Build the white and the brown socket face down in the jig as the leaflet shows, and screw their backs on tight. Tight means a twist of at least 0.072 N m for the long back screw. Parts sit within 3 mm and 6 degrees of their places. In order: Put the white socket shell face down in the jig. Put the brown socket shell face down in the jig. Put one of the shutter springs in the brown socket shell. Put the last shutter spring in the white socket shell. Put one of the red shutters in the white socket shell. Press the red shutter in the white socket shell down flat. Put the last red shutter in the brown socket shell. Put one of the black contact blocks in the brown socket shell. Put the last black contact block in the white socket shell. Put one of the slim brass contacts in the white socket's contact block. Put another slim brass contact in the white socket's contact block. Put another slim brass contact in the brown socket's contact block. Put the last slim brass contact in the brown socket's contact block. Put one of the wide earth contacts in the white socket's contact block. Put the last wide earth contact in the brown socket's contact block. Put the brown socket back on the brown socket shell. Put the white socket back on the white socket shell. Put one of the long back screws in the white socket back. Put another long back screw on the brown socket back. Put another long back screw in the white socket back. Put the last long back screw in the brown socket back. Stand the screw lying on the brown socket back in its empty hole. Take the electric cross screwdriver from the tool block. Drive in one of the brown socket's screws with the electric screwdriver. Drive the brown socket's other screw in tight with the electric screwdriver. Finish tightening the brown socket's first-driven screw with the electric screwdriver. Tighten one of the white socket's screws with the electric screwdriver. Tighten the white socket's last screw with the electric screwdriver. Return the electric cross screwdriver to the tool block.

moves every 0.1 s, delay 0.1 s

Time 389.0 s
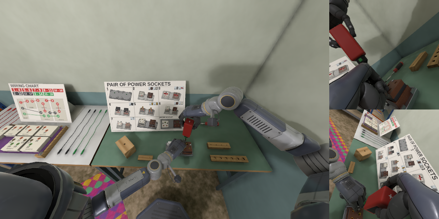C544 R525611337500600500412500548036t514520624i523570625m506571625r490543556l478542551e606580280 L525658333546574549449567446000t521456580i517451625m506456575r490460566l478462560e420632254

R499495499 Li500503499
Li500501500
hold
Li500502499
hold
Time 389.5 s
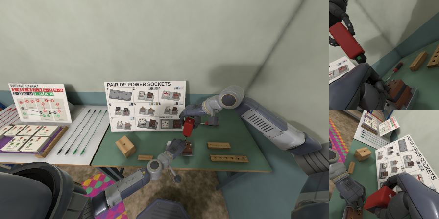C544 R525610337500600500412500548036t515520624i523570625m506571625r490543556l478542551e606579280 L525658333546574549449567446000t521456580i517451625m506456574r490460566l478462560e420632254

R499499499500501500500 L499502499i500502499
R504498499500506500500 L499497499e499500507
R509497498500511500500 L501493499e497499513
R512497498500513500500 L507495497i500501500
R512499497500514500500 L511500496
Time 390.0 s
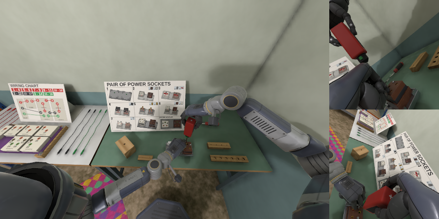C544 R527609337500600500417500555036t515520624i523570625m506571625r490543556l478542551e608579278 L526656332546574548449567446000t521457580i518455623m506456574r490460566l478462560e419631257

R512502497500514500500e508499488 L508505497i500499501
R511504498500513500500e507499489 L502506498i500497501
R506502499500508499500t505534489i499484496 L499505499
L498503499
R499499499 Li499498501
